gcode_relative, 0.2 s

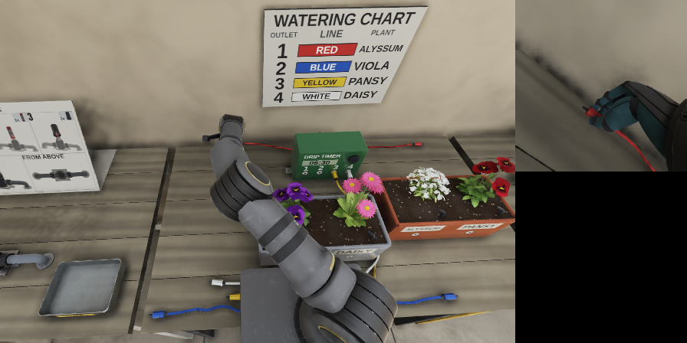R 640 238 895, 1 13 -99, 100 0 1, 9, tips 12 28 105, 20 49 106, 5 50 105. Base. Head -3 53. Camera 14 156 1558, 60 -3 -80, -5 -100 0

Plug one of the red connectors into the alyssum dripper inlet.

G91 G1 X-20.9 Y26.5 Z34.2 A0.0 B0.0 C2.6 S0.0
